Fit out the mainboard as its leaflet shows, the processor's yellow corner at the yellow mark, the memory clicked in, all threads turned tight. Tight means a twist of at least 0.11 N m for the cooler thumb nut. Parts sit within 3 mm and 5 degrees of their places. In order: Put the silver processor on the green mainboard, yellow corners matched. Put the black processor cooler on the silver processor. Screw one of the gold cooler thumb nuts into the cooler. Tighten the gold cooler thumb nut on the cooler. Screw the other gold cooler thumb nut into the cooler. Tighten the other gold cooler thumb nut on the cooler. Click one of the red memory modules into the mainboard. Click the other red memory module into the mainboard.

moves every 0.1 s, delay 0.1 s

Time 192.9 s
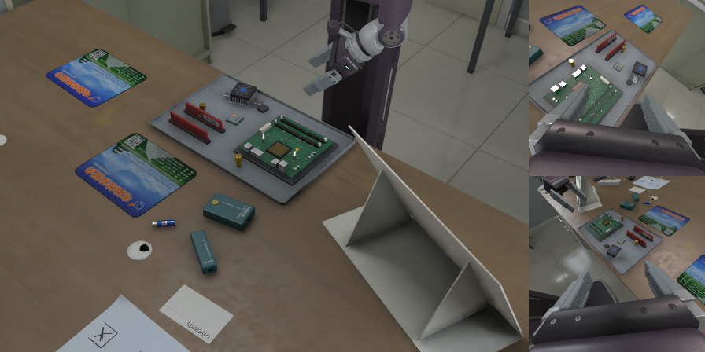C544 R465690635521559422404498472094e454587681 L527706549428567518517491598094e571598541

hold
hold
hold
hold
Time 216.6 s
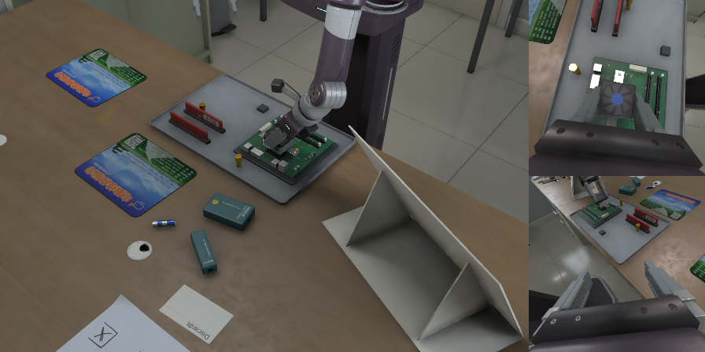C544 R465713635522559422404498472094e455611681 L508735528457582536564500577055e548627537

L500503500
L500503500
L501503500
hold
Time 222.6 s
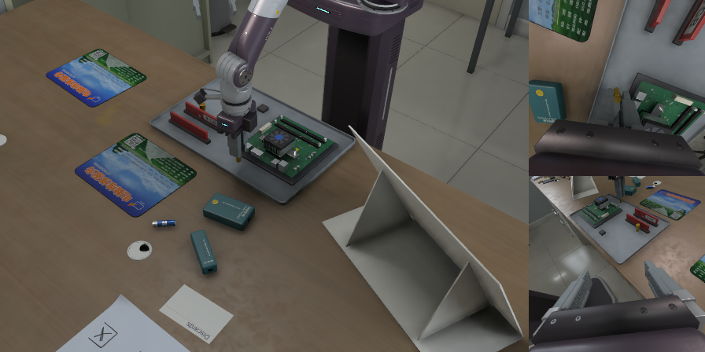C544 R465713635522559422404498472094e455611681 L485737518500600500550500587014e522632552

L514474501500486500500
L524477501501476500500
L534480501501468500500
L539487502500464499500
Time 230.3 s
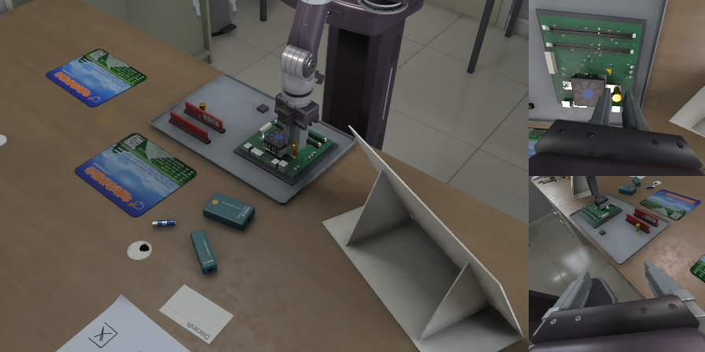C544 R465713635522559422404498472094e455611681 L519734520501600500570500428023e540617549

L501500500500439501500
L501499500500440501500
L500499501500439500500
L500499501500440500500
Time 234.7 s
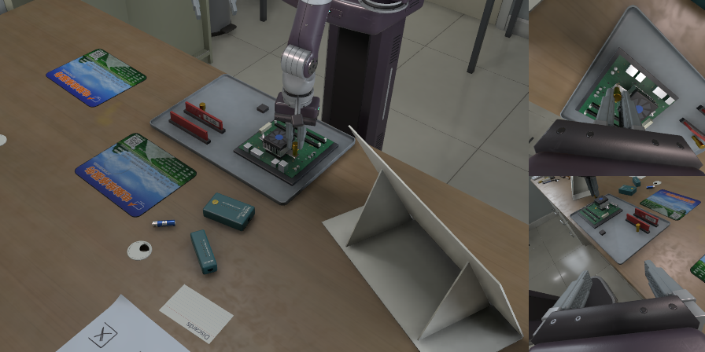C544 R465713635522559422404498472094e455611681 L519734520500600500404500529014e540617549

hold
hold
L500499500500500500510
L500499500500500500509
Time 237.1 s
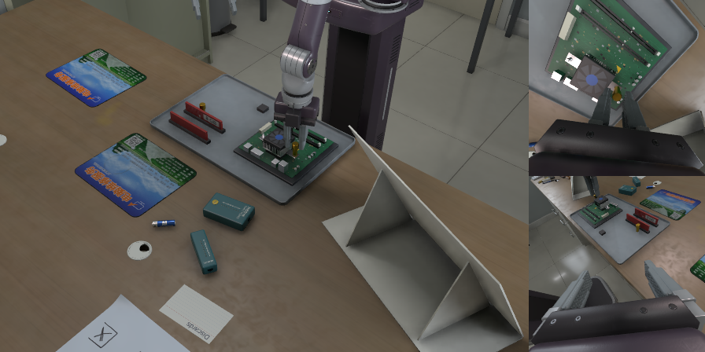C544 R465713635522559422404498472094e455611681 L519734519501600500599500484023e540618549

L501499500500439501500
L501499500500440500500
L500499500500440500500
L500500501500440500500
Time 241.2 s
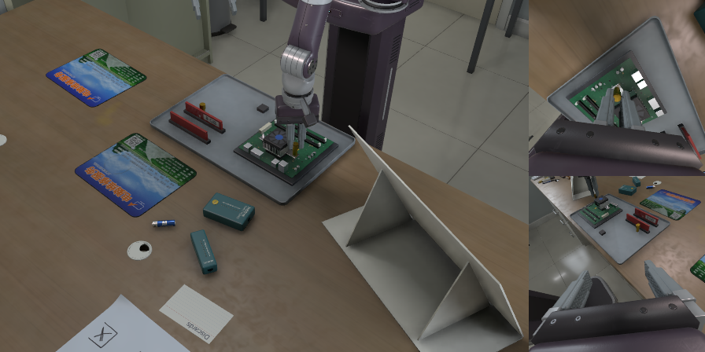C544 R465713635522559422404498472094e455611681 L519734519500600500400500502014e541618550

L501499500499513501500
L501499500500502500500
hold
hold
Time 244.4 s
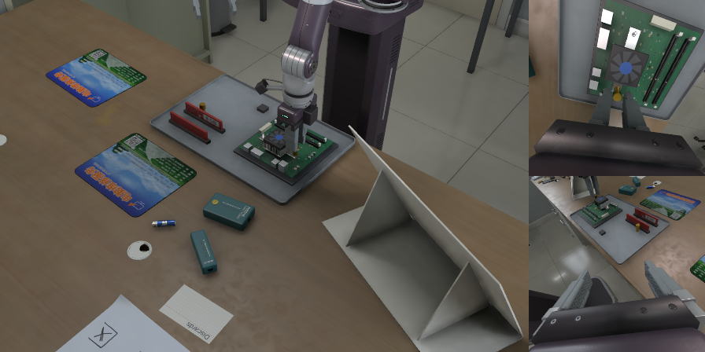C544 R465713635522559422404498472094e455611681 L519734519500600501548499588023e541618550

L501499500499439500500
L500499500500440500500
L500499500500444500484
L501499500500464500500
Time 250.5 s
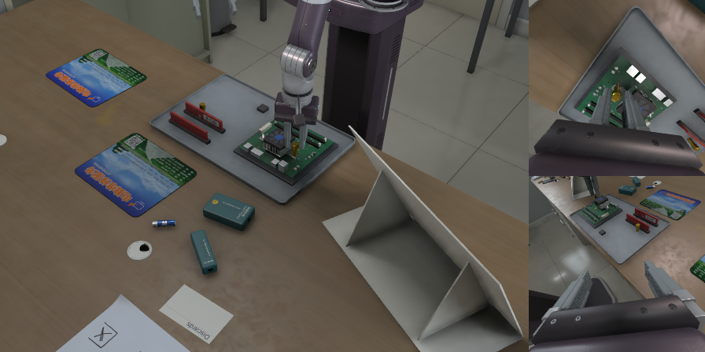C544 R465713635522559422404498472094e455611681 L519734520500600500402500517023e540618550

L501499501500440500500
L501499500499439500500
L501499500499439500500
L501499500500439500500
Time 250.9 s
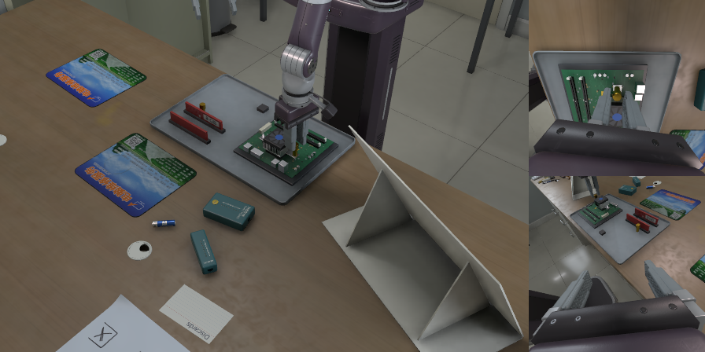C544 R465713635522559422404498472094e455611681 L519734520500600500431500427023e541618550

L501499501500439500500
L501500501500439500500
L500500500500439500500
L500499500500438500500
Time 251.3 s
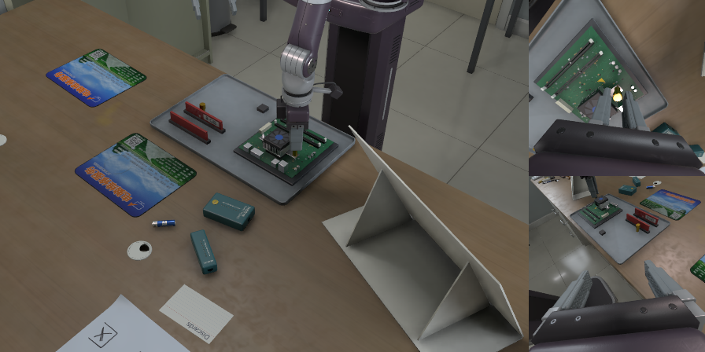C544 R465713635522559422404498472094e455611681 L519734520501600500502500400023e540618550

L501499500500439500500
L501499501500439500500
L501499500500440501500
L500499500500439501500
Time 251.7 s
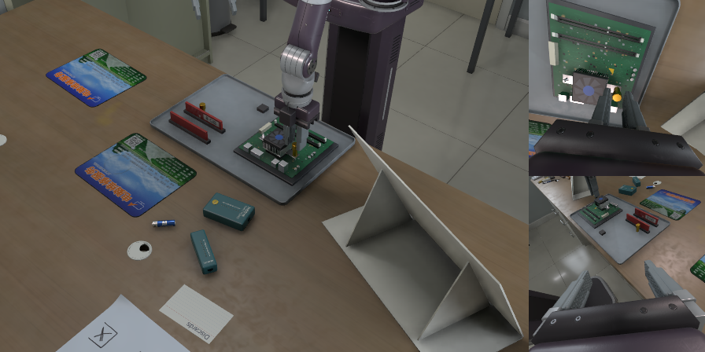C544 R465713635522559422404498472094e455611681 L519734520501600501586500448023e541618550

L501499500500439500500
L501499501500439500500
L501499501500439500500
L501500500500439500500
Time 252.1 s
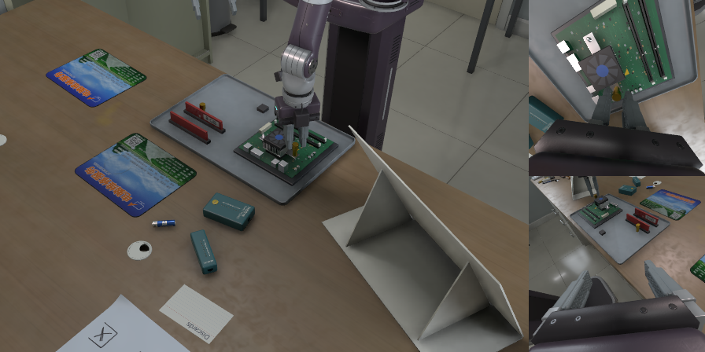C544 R465713635522559422404498472094e455611681 L519734520500600501594500534023e541618550

L500500500500439500500
L500499500499439500500
L501499501499439500500
L501499501500439500500
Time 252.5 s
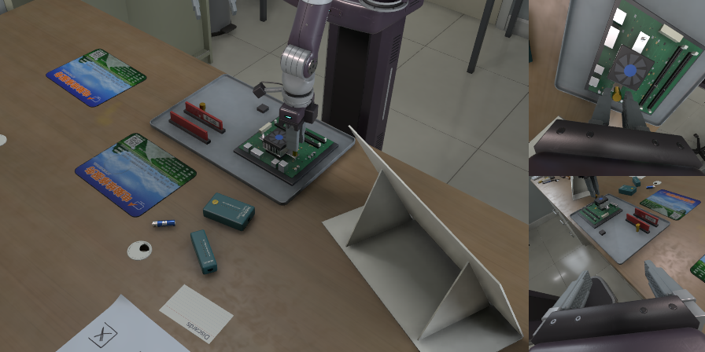C544 R465713635522559422404498472094e455611681 L519734520500600500532500595023e541618550

L501499500500445500484
L501499500500466500500
L501499501500488500500
hold
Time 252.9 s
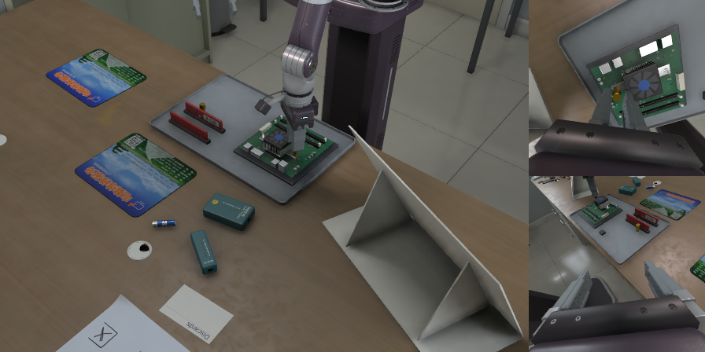C544 R465713635522559422404498472094e455611681 L519734520500600500471500596023e541618550

hold
hold
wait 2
L500500501500521500500
L500500501500543500500
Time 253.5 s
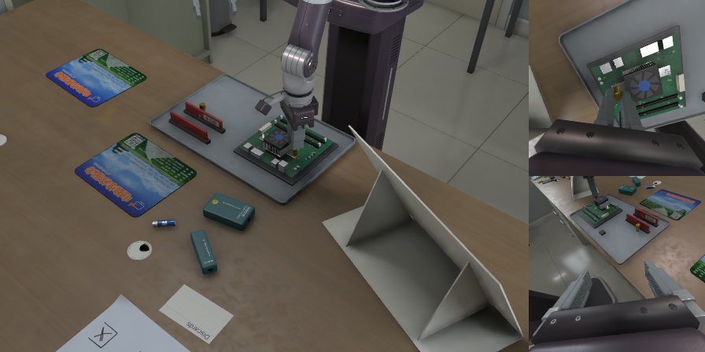C544 R465713635522559422404498472094e455611681 L519734520500600500469500595014e541618550

L500500501500552501500
L501500501500552501500
L501500501500552500500
L501500501500552500500
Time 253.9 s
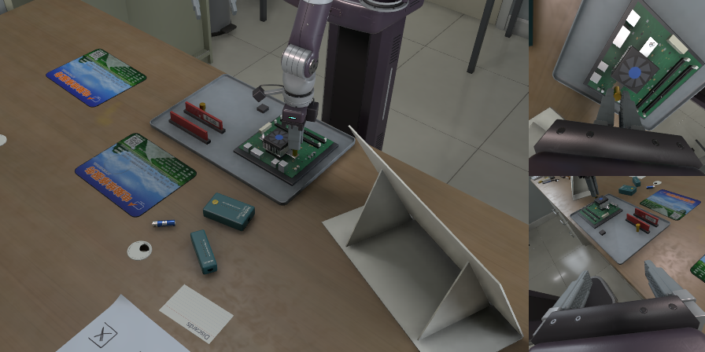C544 R465713635522559422404498472094e455611681 L519734520499600500535500594014e541618550

L501500501500552500500
L501500501500552500500
L501500501500552500500
L501500501501553500500
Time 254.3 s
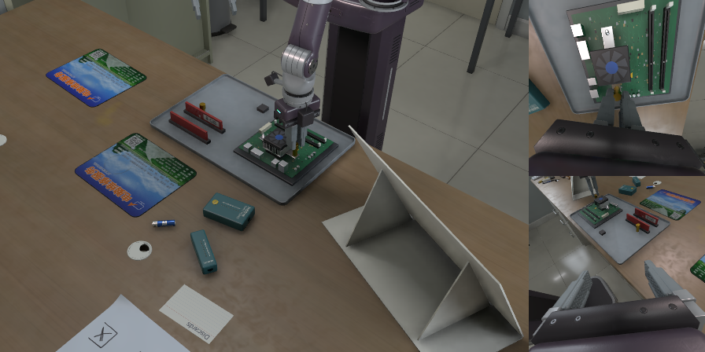C544 R465713635522559422404498472094e455611681 L519734520500600500586500552014e541618550

L501500501501553500500
L501500501500552500500
L501500501500552500500
L501500501500552500500
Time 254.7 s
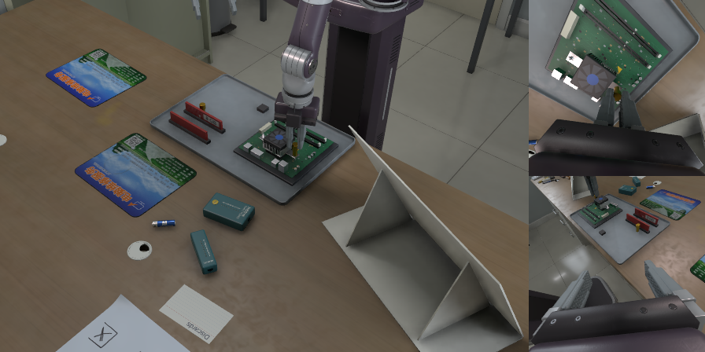C544 R465713635522559422404498472094e455611681 L519734520500600500595500469014e541618550

L501500501500552500500
L501500501500551500500
L501500501500552500500
L501500501500552500500
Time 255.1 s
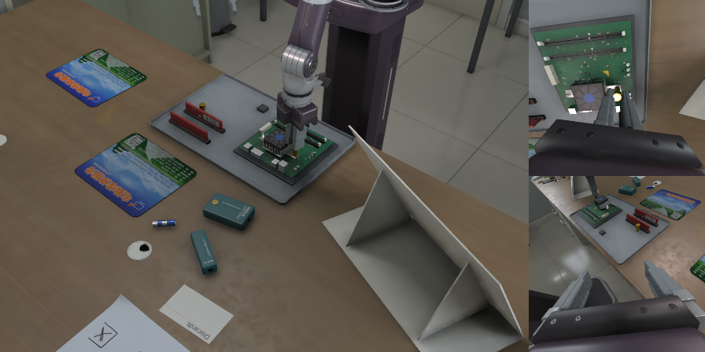C544 R465713635522559422404498472094e455611681 L519734520500600500547500412014e541618550

L501500501500551500500
L501500501500551500500
L501500501500547500500
L501500501500541500500
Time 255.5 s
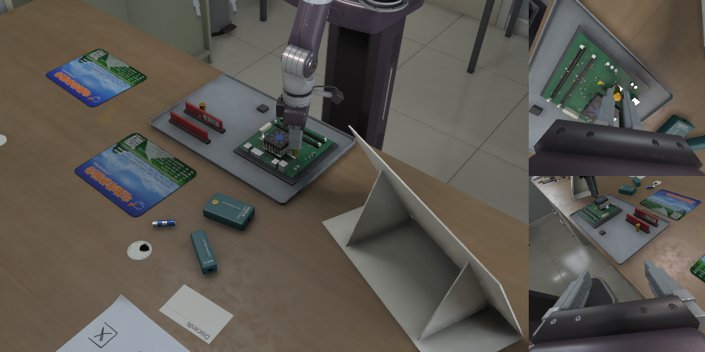C544 R465713635522559422404498472094e455611681 L519734520500600500474500403014e541618550

L501500501500531500500
L501500501500522500500
L501499501500513500500
L501499501500507500500
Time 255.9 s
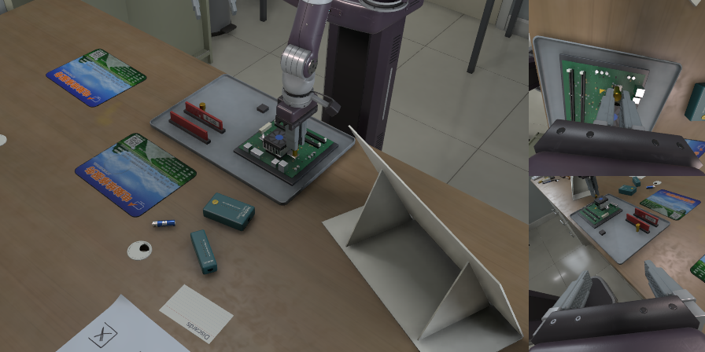C544 R465713635522559422404498472094e455611681 L519734520500600500433500426014e541618550

L501499501500504500500
L501499501500503500500
L501499501500502500500
L501499501500502500500
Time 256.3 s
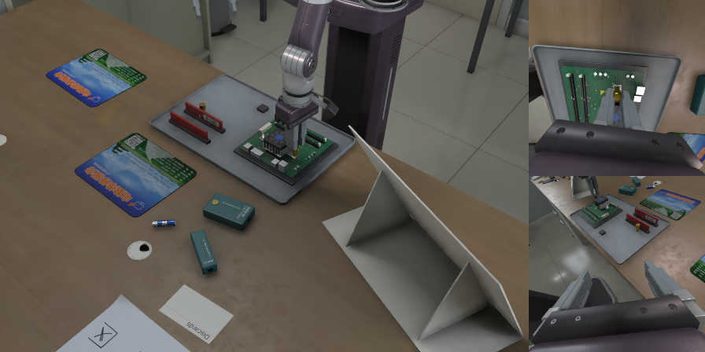C544 R465713635522559422404498472094e455611681 L519734520500600500428500431014e541618550

L501499501500502500500
hold
hold
L501499501500500500510
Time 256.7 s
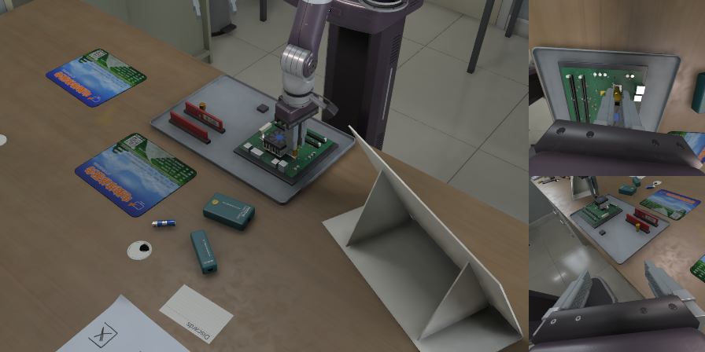C544 R465713635522559422404498472094e455611681 L519734520500600500426500432014e541618550

L501499501500500500509
L501499500
hold
hold
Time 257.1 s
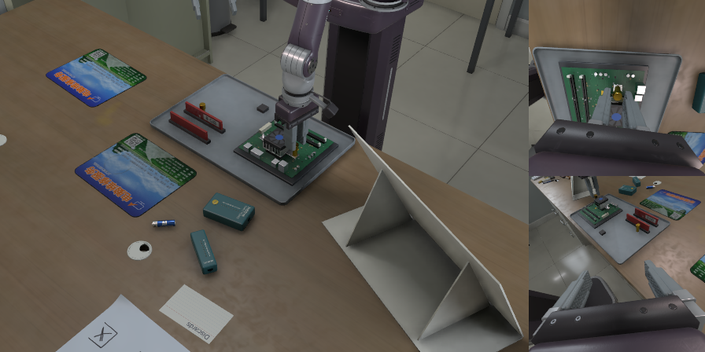C544 R465713635522559422404498472094e455611681 L519734520500600500426500432023e541618550

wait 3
L500499500
hold
hold
L501500500
hold
L501497500
L501488500
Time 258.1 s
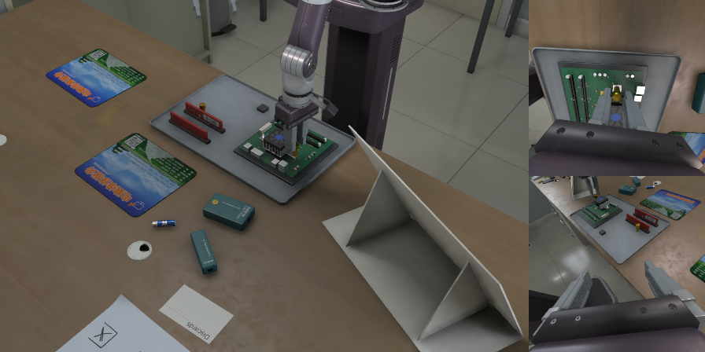C544 R465713635522559422404498472094e455611681 L519734520500600500426500432023e541618550

L499480501500499500500
L491483508500492500500
L481491517500484500503
L471496524500477500500
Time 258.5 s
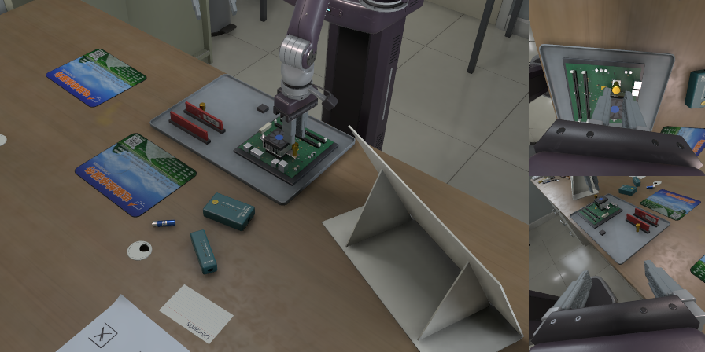C544 R465713635522559422404498472094e455611681 L518729520500600499428500431023e541614553

L465498529500473500500
L463499532501471501500
L464500532501470501505
L464500531501470501500
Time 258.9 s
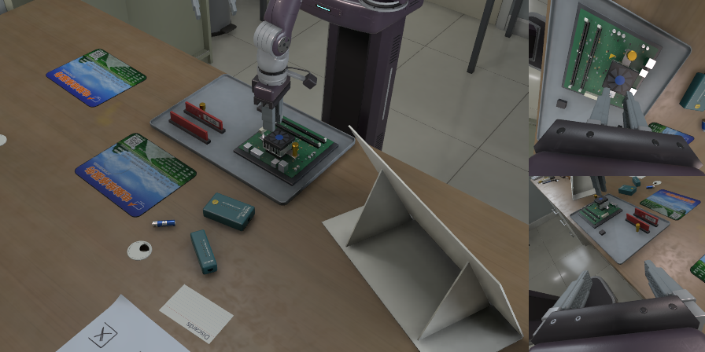C544 R465713635522559422404498472094e455611681 L503728532501600499460500408026e533614560

L463500531500470501503
L463500531500471501500
L462500532501471501500
L462501532501470501500
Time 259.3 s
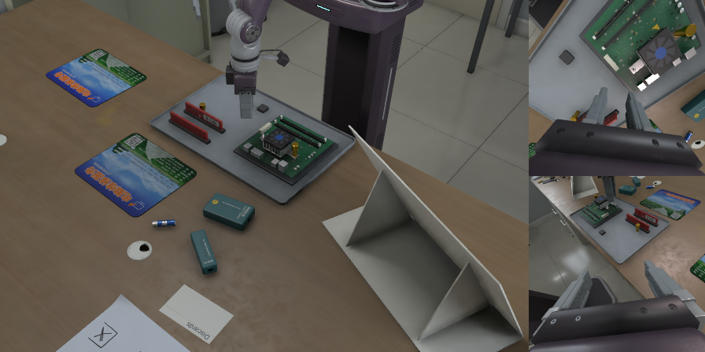C544 R465713635522559422404498472094e455611681 L490728544501600499498499400034e524616568

L463501531500470501505
L463501531500470501500
L464502531501470501500
L466508529501471501500
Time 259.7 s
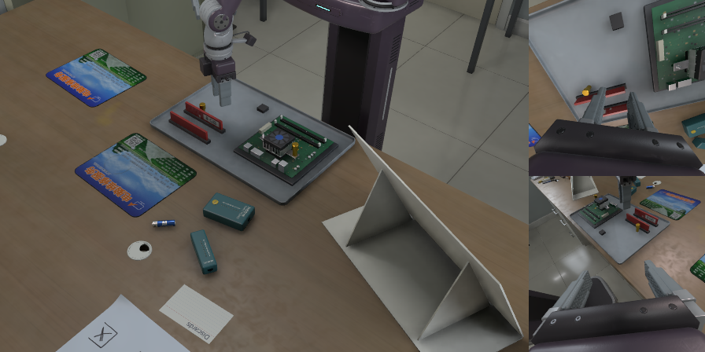C544 R465713635522559422404498472094e455610681 L472728559501600499545499411039e515620577

L469515526501473501500
L481520516500481501500
L493520507500490501503
L500513502
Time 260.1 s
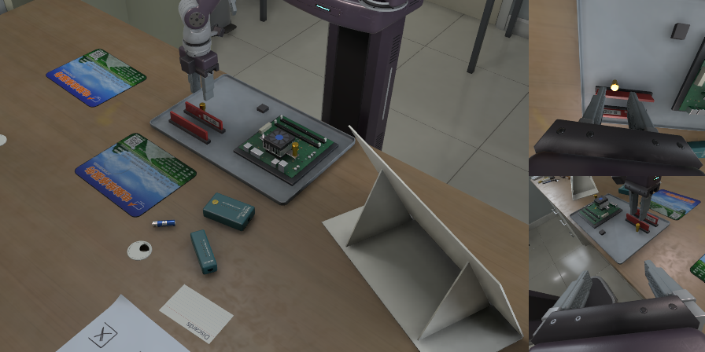C544 R465713635522559422404498472094e455610681 L459734569501600500574499433039e508629583

L501504500
L501499499500500501500
L501499500
hold
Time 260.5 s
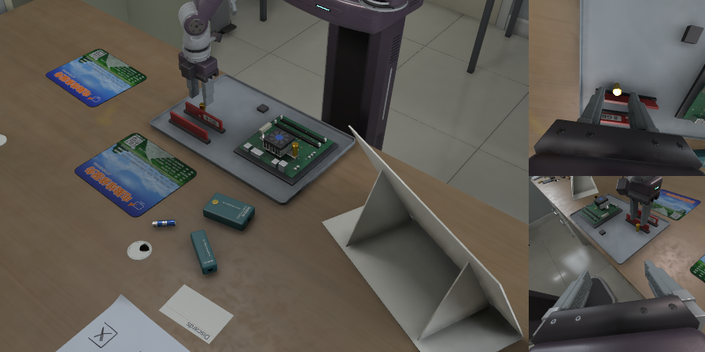C544 R465713635522559422404498472094e455610681 L459737569501600500577499436042e507631583

hold
hold
L501503499500500501485
L502508499
L502510500
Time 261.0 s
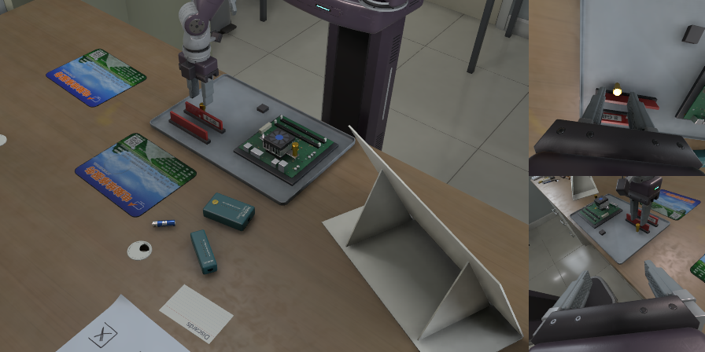C544 R465713635522559422404498472094e455610681 L459738569500600500577500436026e507632582

L501509501
L501507501
L501504500
L501502500
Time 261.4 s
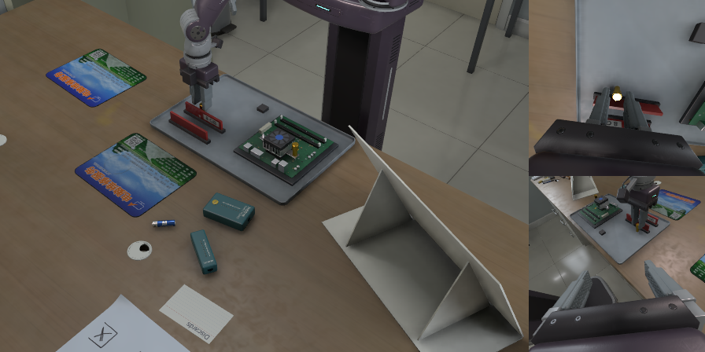C544 R465713635522559422404498472094e455610681 L459742569500600500577500436027e506635582

L501501500
hold
L501499500500500500480
hold
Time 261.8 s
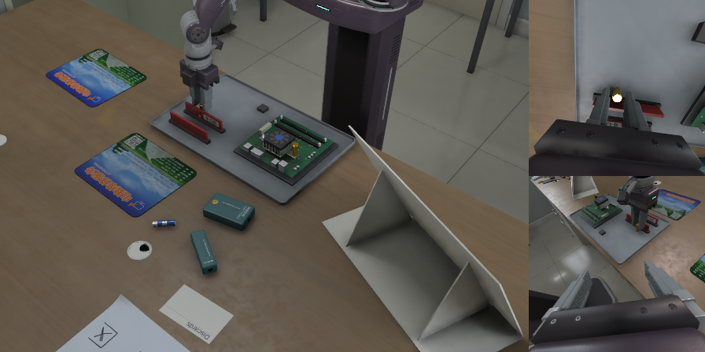C544 R465713635522559422404498472094e455610681 L459743569500600500577500436027e506635582

hold
hold
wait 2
L501491500
L502481500
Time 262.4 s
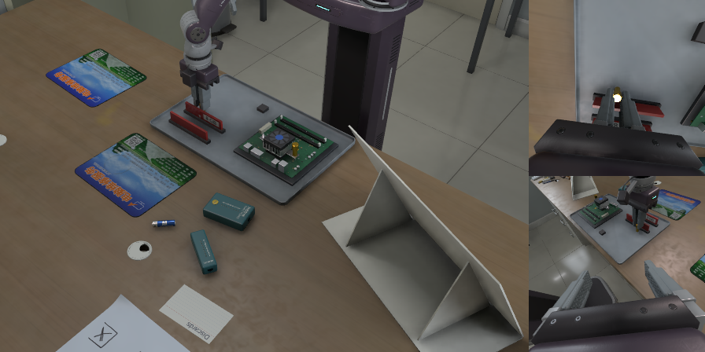C544 R465713635522559422404498472094e455610681 L459743569500600500577500436014e506635582

L502472500
L503470499500498500500
L506470495501489500500
L511474491501478500500
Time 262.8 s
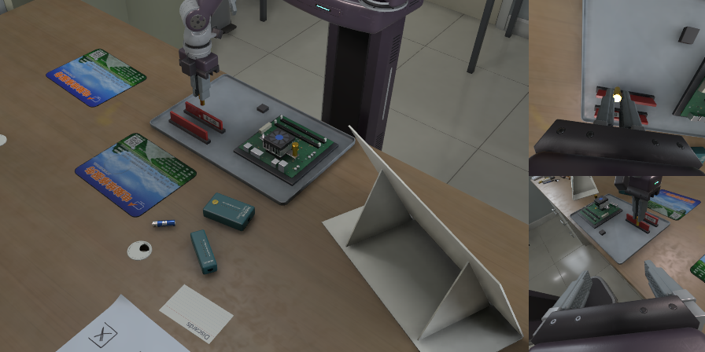C544 R465713635522559422404498472094e455611681 L459735569499600500577500436014e508628583

L518480487501468499500
L522485484500462499500
L524490482500459499500
L524494481500459500500
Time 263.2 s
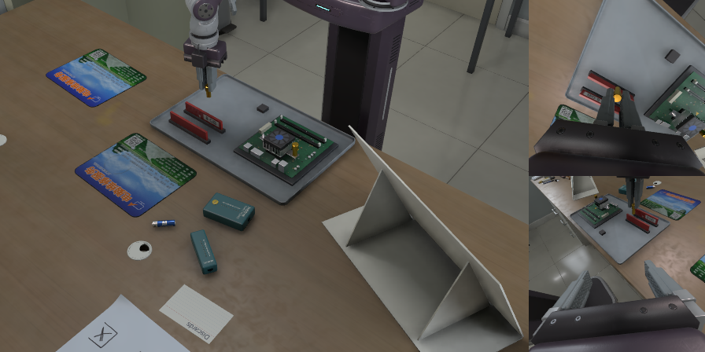C544 R465713635522559422404498472094e455611681 L465724564499600500597501474014e514619580

L523497481500459500500
L524499482500458499500
L524499482500458499500
L524499481500459500500
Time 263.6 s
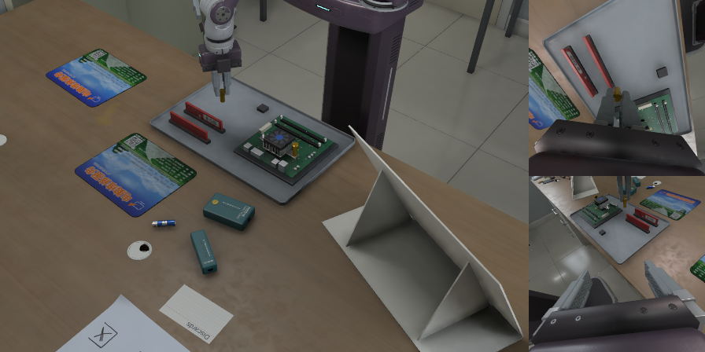C544 R465713635522559422404498472094e455611681 L475723556500600501594500535014e519615576

L524499481500459500500
L524499481500459500500
L524499482500459499500
L524500482500459499500
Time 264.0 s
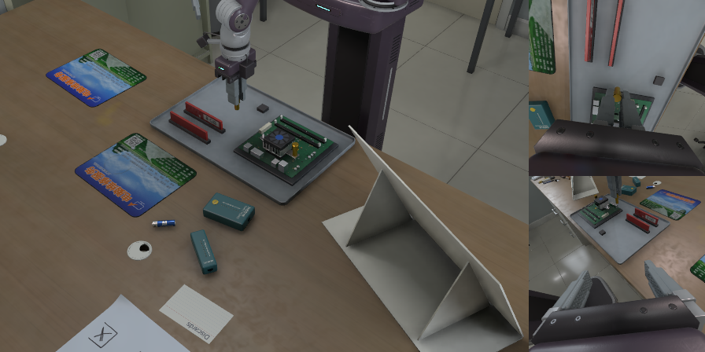C544 R465713635522559422404498472094e455611681 L483723549499600501563500578014e524613571

L524500482499459500500
L524501482499459500500
L522505483500459499500
L519511485500461499500
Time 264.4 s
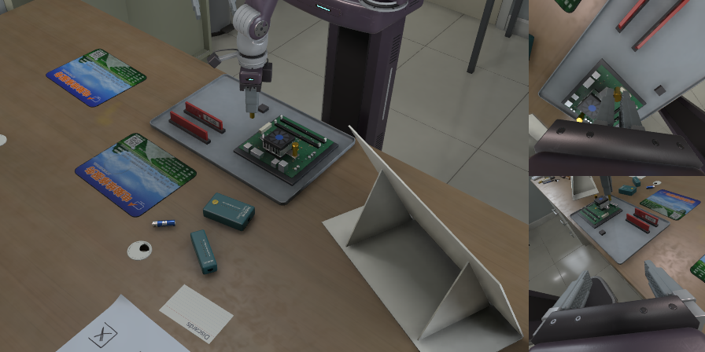C544 R465713635522559422404498472094e455611681 L494724540499600500500500600014e529612566

L513516490500471500500
L507517495499481500500
L503511499499491500500
hold
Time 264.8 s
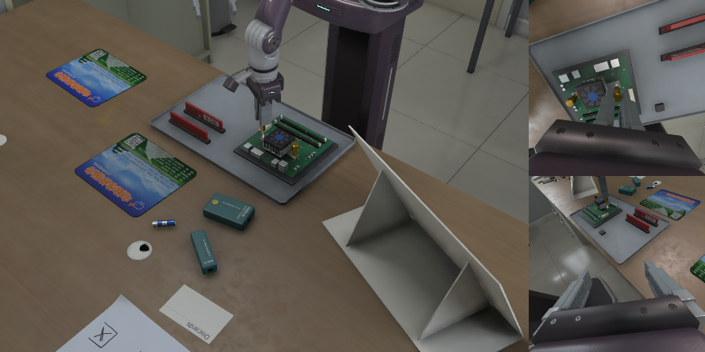C544 R465713635522559422404498472094e455611681 L500730536500600501457499590014e530615561

hold
hold
L501501500
L501502500
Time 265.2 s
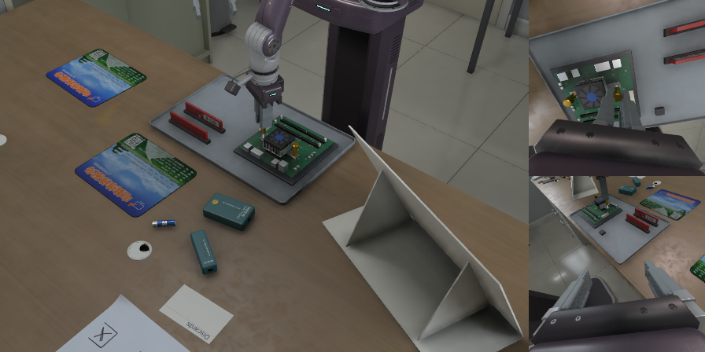C544 R465713635522559422404498472094e455611681 L500731536500600500455500589014e530616561

L501503501
L501502501
L501502500
hold
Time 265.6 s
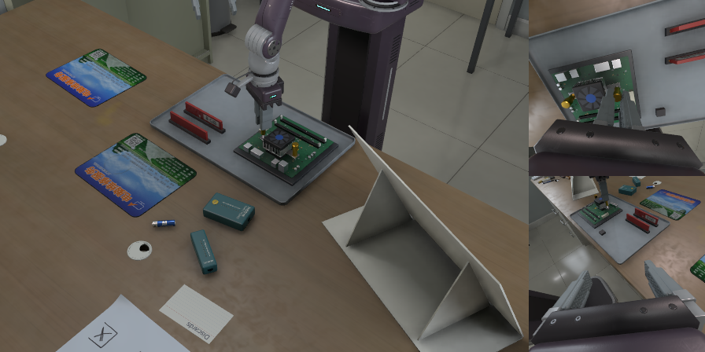C544 R465713635522559422404498472094e455611681 L500732536500600500455500589014e530617561

L501500500
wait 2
L501502501
L501504500500504500500
L501504500500524500500
